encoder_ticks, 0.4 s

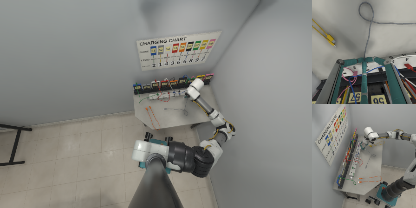R joints 44 41 -52 116 53 -101 -11, 554 -192 68, 16 1 -99, 36 93 7, 0, tips 0 -4 201, 6 5 200, -6 5 201. Torso joints 428. Base. Camera 37 3 1077, 35 8 -93, 20 -98 0
2554,2518,1455,3372,2652,894,1920,0,0,-4,201,6,5,200,-6,5,201,428,0,0,2048

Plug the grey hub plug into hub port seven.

2653,2503,1386,3287,2755,896,1898,13,0,12,194,-10,-6,192,11,-7,192,428,0,0,2048
